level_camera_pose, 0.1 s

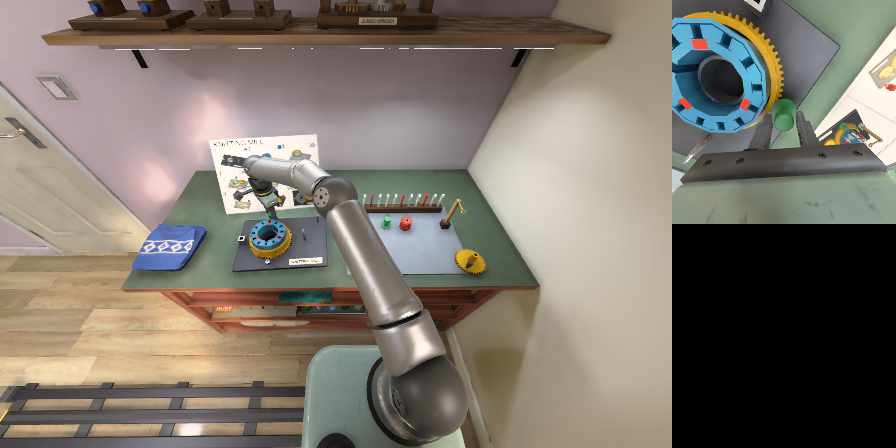R -257 658 603, 0 100 0, -64 0 77, 33. Base. Head 0 50. Camera 726, 0 77 64, 100 0 0
R436665401500600500436500577033 B500500500 E500500

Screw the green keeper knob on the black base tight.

R436665401500600500409500540033
